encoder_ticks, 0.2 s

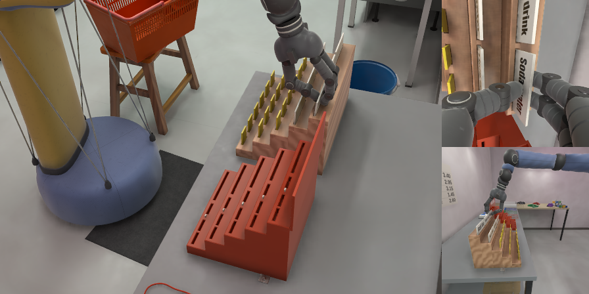R joints 108 55 -114 81 -65 -2 126, 934 -569 208, 37 -7 -93, 91 -17 38, 1, tips 0 -2 171, 15 21 179, -15 21 179. Torso joints 731. Base. Camera 938 -1644 1054, -16 71 -69, 98 18 -4
3272,2677,756,2964,1309,2031,3479,1,0,-2,171,15,21,179,-15,21,179,731,0,0,2048

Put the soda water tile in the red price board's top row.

3272,2677,756,2964,1309,2031,3479,0,0,3,170,15,14,179,-15,14,179,731,0,0,2048
